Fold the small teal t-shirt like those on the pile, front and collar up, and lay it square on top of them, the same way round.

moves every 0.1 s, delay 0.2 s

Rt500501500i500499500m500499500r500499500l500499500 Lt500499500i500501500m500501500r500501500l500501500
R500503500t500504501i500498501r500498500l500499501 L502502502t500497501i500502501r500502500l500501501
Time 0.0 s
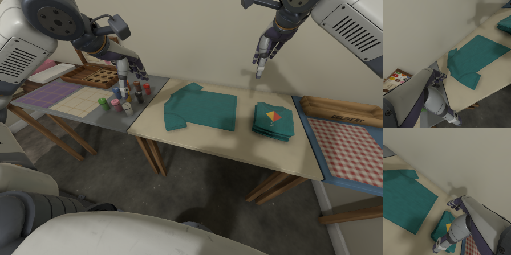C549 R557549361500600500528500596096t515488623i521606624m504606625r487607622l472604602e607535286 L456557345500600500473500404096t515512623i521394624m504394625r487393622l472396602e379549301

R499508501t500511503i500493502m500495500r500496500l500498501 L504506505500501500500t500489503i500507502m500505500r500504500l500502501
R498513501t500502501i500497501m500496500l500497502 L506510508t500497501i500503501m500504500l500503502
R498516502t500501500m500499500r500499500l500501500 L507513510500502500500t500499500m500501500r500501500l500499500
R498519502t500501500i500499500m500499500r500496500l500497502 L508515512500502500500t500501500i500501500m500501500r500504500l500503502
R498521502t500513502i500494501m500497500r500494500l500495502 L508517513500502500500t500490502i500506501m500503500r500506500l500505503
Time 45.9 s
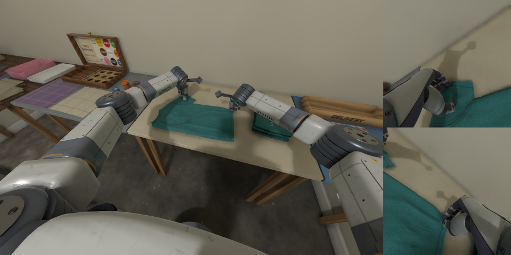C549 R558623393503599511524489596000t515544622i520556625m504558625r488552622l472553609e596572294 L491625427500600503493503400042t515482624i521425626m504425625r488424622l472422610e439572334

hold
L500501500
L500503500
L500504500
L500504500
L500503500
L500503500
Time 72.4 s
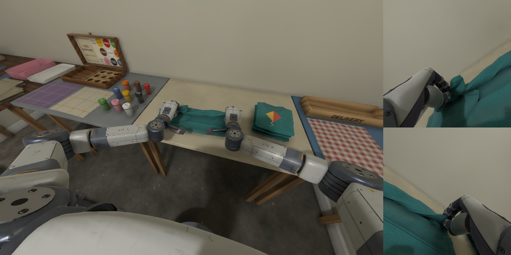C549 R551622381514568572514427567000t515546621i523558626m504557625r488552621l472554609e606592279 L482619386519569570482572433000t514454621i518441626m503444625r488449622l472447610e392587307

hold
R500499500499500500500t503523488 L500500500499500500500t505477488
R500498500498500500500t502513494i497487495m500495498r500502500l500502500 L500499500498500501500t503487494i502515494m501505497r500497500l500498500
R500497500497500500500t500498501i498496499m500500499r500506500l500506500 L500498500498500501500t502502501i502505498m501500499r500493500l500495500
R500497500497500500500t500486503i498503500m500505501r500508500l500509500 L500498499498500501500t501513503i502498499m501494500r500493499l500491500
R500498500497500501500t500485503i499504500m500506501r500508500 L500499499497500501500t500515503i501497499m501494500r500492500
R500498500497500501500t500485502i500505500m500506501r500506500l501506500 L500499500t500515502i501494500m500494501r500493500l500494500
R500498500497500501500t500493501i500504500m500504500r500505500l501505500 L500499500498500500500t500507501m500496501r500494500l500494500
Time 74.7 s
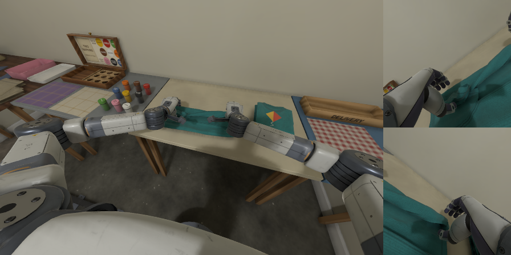C549 R550619379511586549517449584046t515516625i521578626m504578626r487578621l472580609e607583283 L482617385513586550478551417048t515485624i521422625m504422625r487422621l472419610e392579311

R500498500493500501500t500496500i500504500r500504500l500504500 L500498500493500502500m500497500r500497500
R500498500493500501500t500495500i500504500m500504500r500504500l500504500 L500498500493500502500t500504500i500496500m500496500r500496500l500496500
R500498501493500501500 L500498500493500502500
R501497501494500502500t500496500i500504500m500504500r500504500l501501500 L501497501493500502500t500503500i500497500m500496500r500497500l501500501
R501497501493500502500l500502500 L501496502493500502500r500498500l501499500
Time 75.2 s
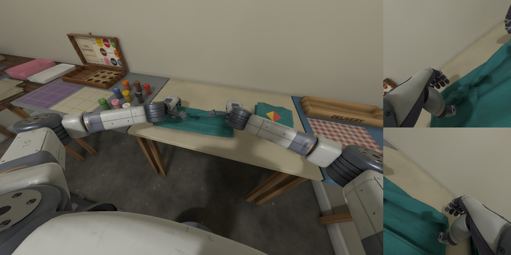C549 R550618379508592538519461590058t515510625i521584626m504584626r487584621l472587609e606580285 L481616384510591540476541412059t515490625i521416625m504416625r487415621l472413609e393576312

R501497502493500501500t500497500i500503500m500503500r500503500l500502500 L501496503493500502500t501504500i499497500m500497500r500497500l500497499
R500496503493500501500l500503499e497489506 L501496503493500502500m500498500
R500496503493500502500t500497500i500503500m500503500r500503500l500503499 L502495504493500502500t500504500i500496500m500497500r500496500l500496499
R501496503493500502500 L502494505492499502500
R501495504493500501500t500496500i500504500m500504500r500504500l500504498 L502494505492499502500t500503500i500496500m500496500r500497500l500496499
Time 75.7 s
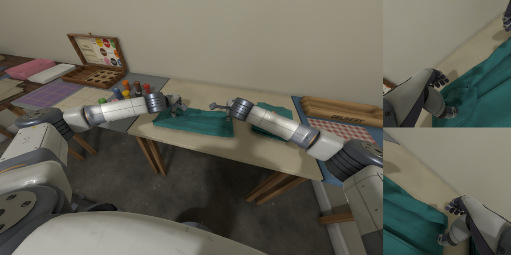C549 R550617379506596527519472594068t515506625i521588626m504588626r487589621l472590609e605576287 L482614384507596528475529408068t515495625i521412625m504412625r487411621l473410609e395573315

R501495504493500501500 L502494505493500502500i500498500r500498500
R501495504493500501500t500496500i500503500m500504500r500503500l500503499 L501494506493500502500t500503500i500497500m500497500r500497500l500498499e508490508
R501495504493500501500 L502493506493500502500m500498500
R501495504493500502500 L503493505493500501500
R501497503 L502496503495500501500
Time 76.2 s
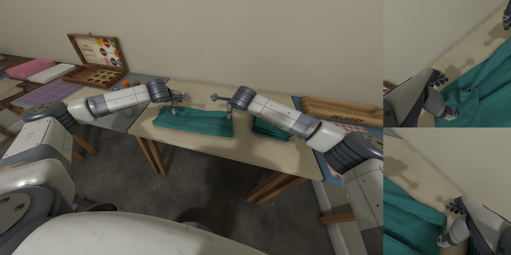C549 R550615380504599515520485597077t515501625i521593626m504593626r487594621l473592608e603572290 L483612386504599515475516404077t515499625i521407625m504407625r487407622l473407608e399570319

hold
hold
hold
L501501502498500500500
L502502504496501501500
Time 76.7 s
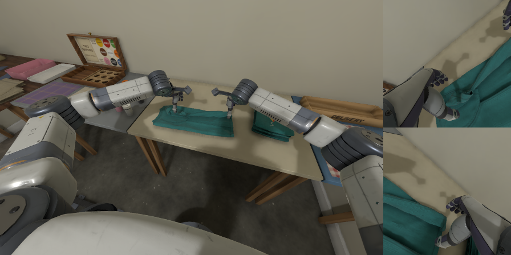C549 R551613381502600508520491598080t515499625i521594626m504595626r487594621l472595607e601571291 L483610388502600508475508404080t515500625i521406625m504406625r487405622l473407608e402568322

L504502505495501501500
L504502505494500502500
L504503504493500502500
L504503504492500502500
L504504505492500502500
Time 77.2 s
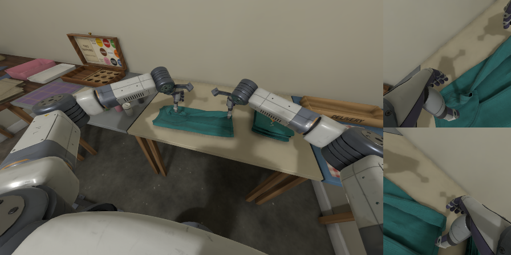C549 R551613381502600509520491598080t515499625i521594626m504595626r487594621l472595607e602571291 L485611389500600500474500403080t515500625i521406625m504406625r487405622l473407608e405568324

L504503505492500502500
L504504504491501503500
L504505503491501503500
L503505503490500503500
L503506502490500503500
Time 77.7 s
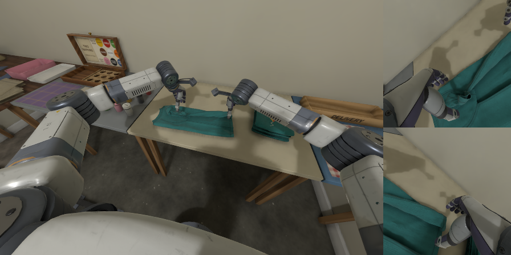C549 R551614381502600509520491598080t515499625i521594626m504595626r487594621l472595607e602571291 L486613391496599485474485405080t515500625i521406625m504406625r487405622l473407608e412567327

L502506502490500502500
L502508501492500502500
L501508499494500502500
L500510497496501501500
L499510495497500501500
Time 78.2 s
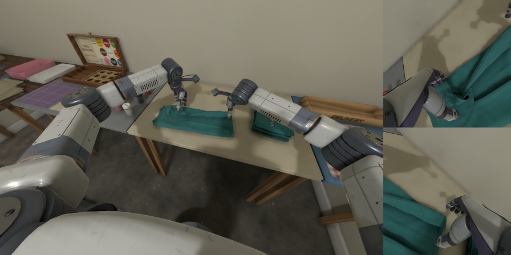C549 R551614381502600509520491598080t515499625i521594626m504595626r487594621l472595607e601571291 L487616391492595469475468409080t515500625i521406625m504406625r487405622l473407608e420567331

L499508494497500501500
L499505493
L498502492498500500500
L497500490
L497500488e492497498
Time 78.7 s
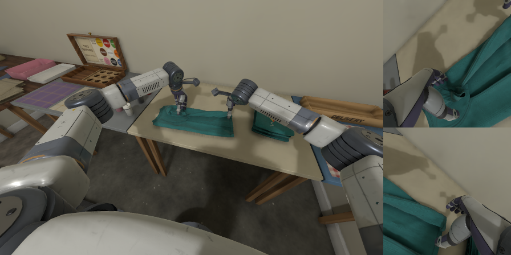C549 R551614381502600509520491598080t515499625i521594626m504595626r487594621l472595607e601571291 L487620388490593465475463411080t515500625i521406625m504406625r487405622l473407608e421569331

L497500487
L496499487
L496499487
L496500487
L496500487
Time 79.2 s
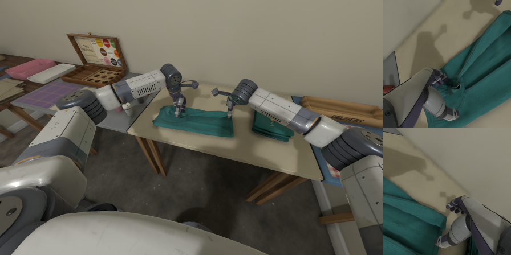C549 R551614381502600509520491598080t515499625i521594626m504595626r487594621l472595607e601571291 L485619382490593464475463411080t515500625i521406625m504406625r487405622l473407608e416568329

L496499487
L496499487
L496499487
L496499488
L496498488
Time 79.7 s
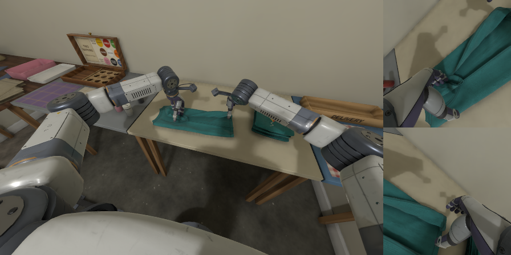C549 R551614381502600509520491598080t515499625i521594626m504595626r487594621l472595607e602571291 L483619375490593464475463411080t515500625i521406625m504406625r487405622l473407608e411568327

L496499488
L495499488
L495499487
L495499487
L496499487
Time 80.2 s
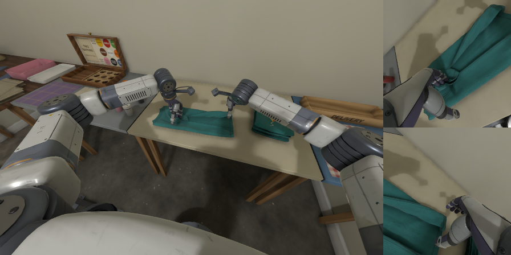C549 R551614381502600509520491598080t515499625i521594626m504595626r487594621l472595607e602571291 L481619369490593464475463411080t515500625i521406625m504406625r487405622l473407608e407569325

L496500488
L496500488
L496500488
L495499488
L495500488
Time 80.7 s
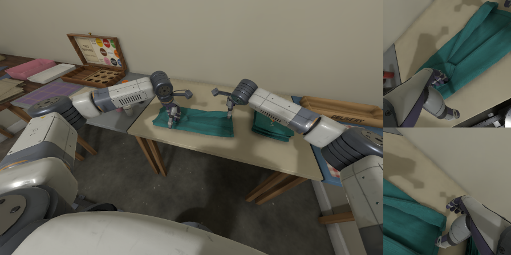C549 R551614381502600509520491598080t515499625i521594626m504595626r487594621l472595607e602571291 L479618362490593464475463411080t515500625i521406625m504406625r487405622l473407608e402569322

L496500489e493495496
L496500489e494497496
L496499490e494497496
L497500490
L497498492
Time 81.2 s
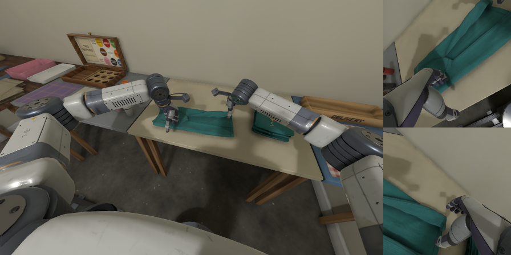C549 R551614381502600508520491598080t515499625i521594626m504595626r487594621l472595607e601571291 L477618357490593464475463411080t515500625i521406625m504406625r487405622l473407608e398567319

L497497492
L497495493
L497494494
L497492494
L497492494
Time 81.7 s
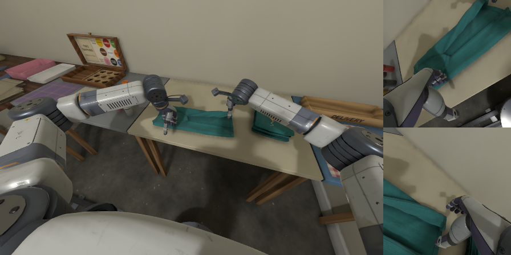C549 R551613381502600509520491598080t515499625i521594626m504595626r487594621l472595607e602571291 L475617352490593464475463411080t515500625i521406625m504406625r487405622l473407608e396567318

L498492495
L499492496
L499493496
L499494496
L499496498
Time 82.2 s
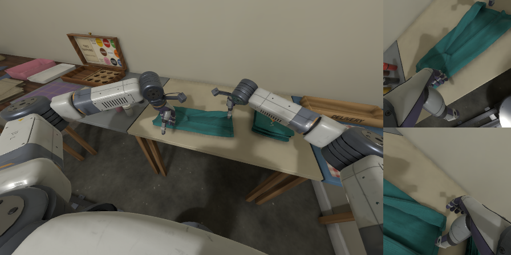C549 R551613381502600509520491598080t515499625i521594626m504595626r487594621l472595607e602571291 L474613350490593464475463411080t515500625i521406625m504406625r487405622l473407608e394565316

hold
hold
hold
R495500501499499500500
R490500503497497500500
R487499504496496500500
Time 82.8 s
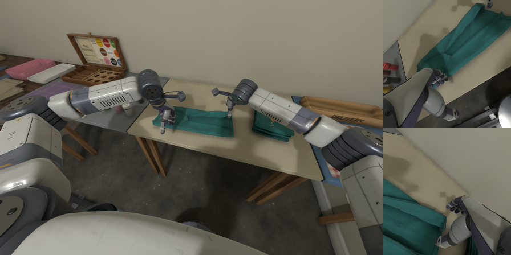C549 R551613381502600509520491598080t515499625i521594626m504595626r487594621l472595607e601571291 L474611349490593464475463411080t515500625i521406625m504406625r487405622l473407608e394565316

R486500504496495500500
R485500504496495500500
R485500504496495500500
R484500505495494500500
R483501505495493500500
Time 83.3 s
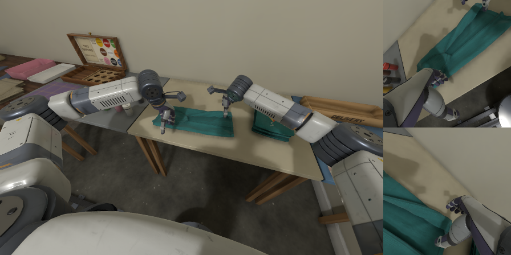C549 R545614383502600502513497599080t515499625i521594626m504595626r487594621l472595607e596570294 L474611349490593464475463411080t515500625i521406625m504406625r487405622l473407608e394565316

R483500505495493501500e484493509
R483500504494493501500e483494508
R484500504494493500500e481496508
R484501504494493500500e480499507
R484501504494492500500e479497508
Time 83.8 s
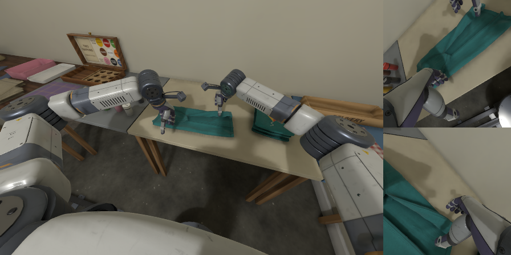C549 R536613385501600493502507600080t515499625i521594626m504595626r487594621l472595607e588568299 L474611349490593464475462411080t515500625i521406625m504406625r487405622l473407608e394564316

R485502503493492500500
R486504503494494500500
R487506503495496500500
R487510501495496500500e480497505
R487513501495496499500e479495504
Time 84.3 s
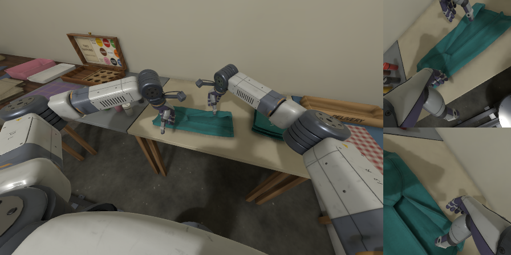C549 R528614386503598482489518598080t515499625i521594626m504595626r487594621l472595607e577566302 L474611349490593464475463411080t515500625i521406625m504406625r487405622l473407608e394564316

R489513501495497499500e478497504
R490511500496497499500e481500503
R494508497496497499500
R497504494497497499500
R501501491497497500500
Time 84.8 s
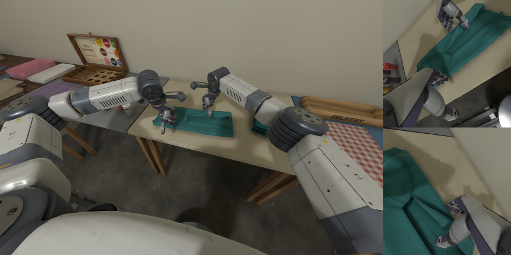C549 R522620386505596473483527595080t515499625i521594626m504595626r487594621l472595607e566565305 L474611349490593464475462411080t515500625i521406625m504406625r487405622l473407608e394565316

R502500488498498500500
R504500485498499500500
R505500483498498499500
R507500483498498499500
R507500483498498500500
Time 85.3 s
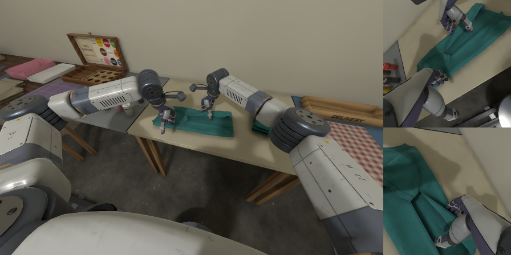C549 R522621381507595469479532593080t515499625i521594626m504595626r487594621l472595607e570566304 L474611349490593464475463411080t515500625i521406625m504406625r487405622l473407608e394564316

R508500482498498500500
R508500482498497500500
R509499482498496499500
R510499482498496499500
R512499483498496500500
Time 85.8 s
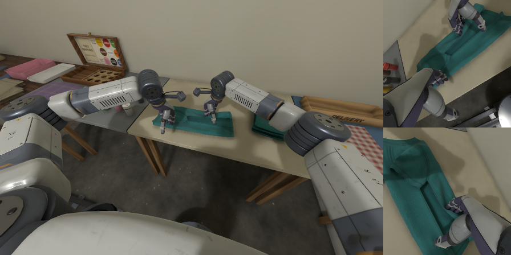C549 R526621372509594467476534591080t515499625i521594626m504595626r487594621l472595607e580567301 L474611349490593464475463411080t515500625i521406625m504406625r487405622l473407608e394564316

R512499486498496500500
R509499492498497500500
hold
hold
hold
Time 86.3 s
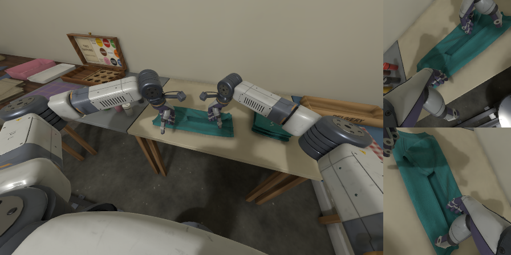C549 R531620365512593465470537588080t515499625i521594626m504595626r487594621l472595607e588568298 L474611349490593464475463411080t515500625i521406625m504406625r487405622l473407608e393564316

hold
hold
hold
R502500500
R504500500500499500500
R506500501500498500500
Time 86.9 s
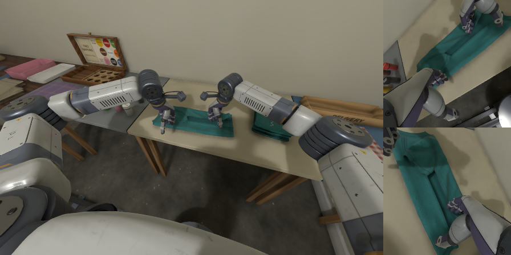C549 R532620364512593465470538588080t515499625i521594626m504595626r487594621l472595607e588568298 L474611349490593464475463411080t515500625i521406625m504406625r487405622l473407608e394564316

R507500501500498500500
R508499501500498500500
R509499501500497500500
R510499500500497500500e506496498
R511500500500497500500
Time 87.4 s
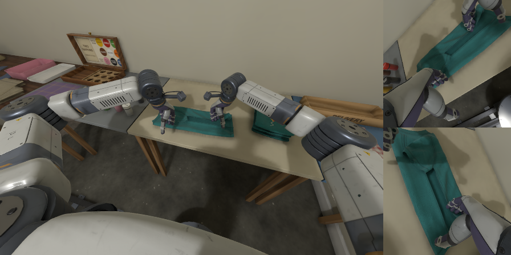C549 R535620365513593465467537587080t515499625i521594626m504595626r487594621l472595607e590568298 L474611349490593464475463411080t515500625i521406625m504406625r487405622l473407608e394564316

R511500500500497500500
R511501500500497500500
R513500499500497500500
R514500498500496500500
R515500498500496500500
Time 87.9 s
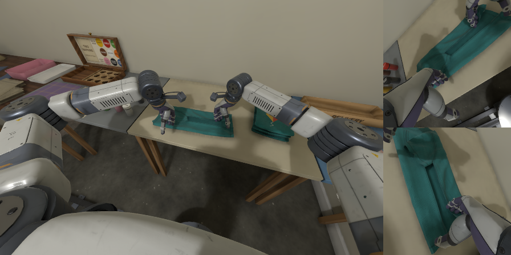C549 R541621365515593466463538585080t515499625i521594626m504595626r487594621l472595607e593568296 L474612349490593464475462411080t515500625i521406625m504406625r487405622l473407608e394565316

R514500498500496500500
R515500498500496500500
R515500497500496500500
R515500496500496500500
R514499496500497500500
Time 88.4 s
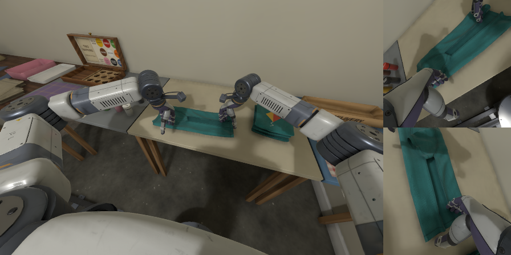C549 R548621364518593467457537582080t515499625i521594626m504595626r487594621l472595607e598568294 L474612349490593464475463411080t515500625i521406625m504406625r487405622l473407608e394565316

R514499495500497500500
R513500495499497500500
R513500495
R512500495500498500500
R511499494501498500500
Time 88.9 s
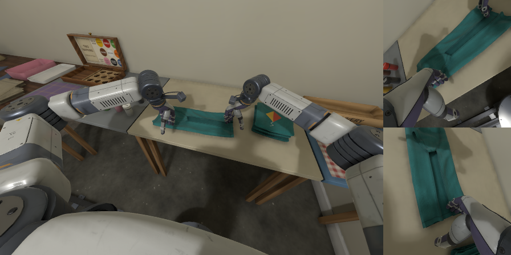C549 R555620362519593468452538579080t515499625i521594626m504595626r487594621l472595607e603569290 L474612349490593464475463411080t515500625i521406625m504406625r487405622l473407608e394565316

R510498494501498501500
R509495495502498501500
R508494495502499501500e512495491
R506492495502499501500
R506491494502499501500
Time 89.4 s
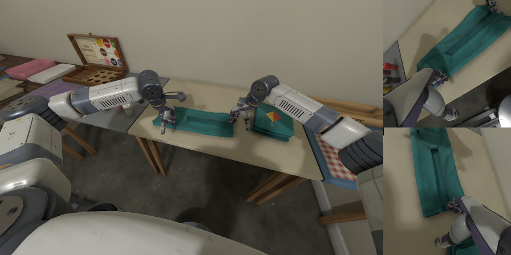C549 R561619359520594471449535578080t515499625i521594626m504595626r487594621l472595607e608569287 L474612349490593464475463411080t515500625i521406625m504406625r487405622l473407608e394565316

R505491495502499501500
R505491496501499501500
R503492496501499501500
R503493497
R502497498500500501500
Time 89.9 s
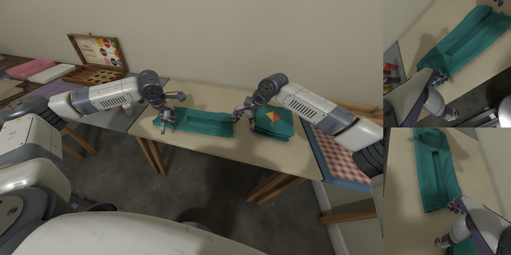C549 R563615357518595474447532578080t515499625i521594626m504595626r487594621l472595607e613567283 L474611349490593464475463411080t515500625i521406625m504406625r487405622l473407608e394565316

hold
hold
hold
R498499500501498500500t500499500i500501500 L503499502501502500500t500499500i500501500
R498499499501496501500t500504501i500499500m500499500r500499500l500499500 L506497504501504500500t501500500r500501500l499498499
R497500499501495502500t500502500m500498500 L509496506502506499500t500495501i500503501m500501500
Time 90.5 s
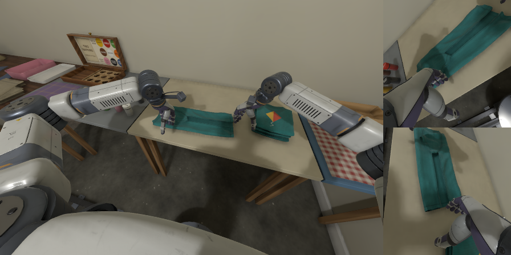C549 R564614356518595474447531578080t515499625i521594626m504595626r487594621l472595607e614567282 L474611349490593464475463411080t515500625i521406625m504406625r487405622l473407608e394565316

R497500499501495502500t500506500i500497500r500498500l500499501 L510496506502506499500t500501500i500501500m501500500r500502500l499499500
R497500499502494502500t500500499m500498500 L511496507502507499500t500495500i500503500m500501500
R497499499502493502500t500501500i500499500r500497500l500498501 L512496508502508498500t500499500i500501500m500503500r500502500
R496500499502493502500t501511500i500493500m500495499 L514496508503509498500t500494500i500503500
R495500500502492502500t500503500i500499500m500499500r500497500l500497501 L515495509503509498500t500500499i500501500m500503500r500502500l500501500
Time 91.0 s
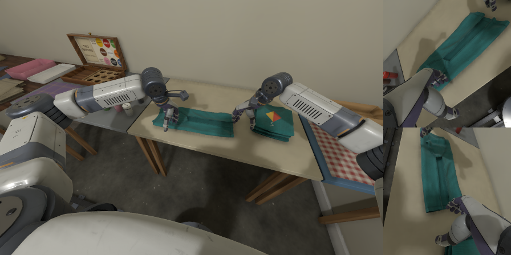C549 R562613356517596478439528574074t515503625i521592626m504593626r487593621l472594607e615567281 L478610352488594468466465413076t515498625i521408626m504406625r487407622l472407608e397565319

R495500499502491503500t500512500i500494500m500496500l500498501 L516495510503510498500t500495500i500503500m500501500
R496500499502491503500t500499499i500500499m500499500r500497500l500497501 L518495510503510498500t500501500i500501500m500502500r500503500l500502501
R496500499503491503500t500505500i500496500m500496500 L519496510503511498500t500496500i500502500r500502500
R495499499503490503500t500499500i500499500m500499500r500496500l500497500 L520496510504511497500t500500499m500503500r500503500l501503501
R494499499503490504500t500497500m500497500 L520496511504512497500t500495500i500502500m500501500
